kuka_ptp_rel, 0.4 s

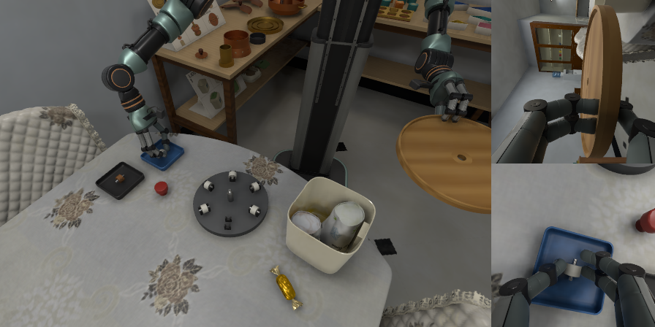R joints 9 39 53 67 -73 -33, 429 -481 27, 15 39 -91, 99 -2 16, 17, tips 0 -17 145, 12 17 146, -12 17 146. L joints -53 3 116 12 26 -9, 330 260 217, 100 5 -4, -4 -1 -100, 8, tips 0 45 146, 12 20 117, -12 20 117. Torso joints 835. Base. Camera 920 -81 611, -64 -18 -75, -25 97 -1

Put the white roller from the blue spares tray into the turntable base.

R: PTP_REL {A1 -1.31, A2 1.04, A3 2.84, A4 0.80, A5 -0.62, A6 1.78}
R: GRIP(0.0)
R: SET_thumb({thumb_x 0.0, thumb_y 5.9, thumb_z -2.0})
R: SET_index({index_x 0.0, index_y -4.7, index_z -2.0})
R: SET_middle({middle_x 0.0, middle_y -6.5, middle_z -2.0})
L: GRIP(0.0)
